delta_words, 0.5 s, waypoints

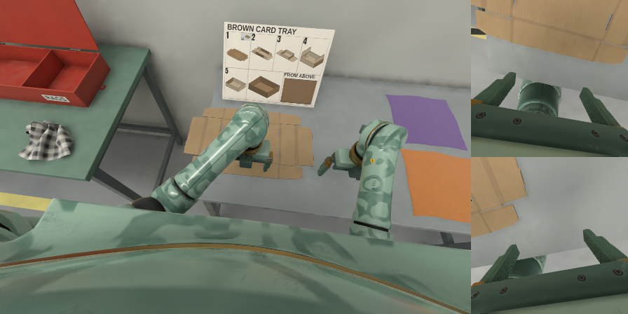R 333 599 244, 0 100 0, 99 0 -12, 110. L 31 561 258, 0 100 0, 99 0 -12, 110. Base. Head 7 63. Camera 1503, 0 89 45, 100 0 0

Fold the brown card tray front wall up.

R down 95 tipaway 0 L down 95 B500500500
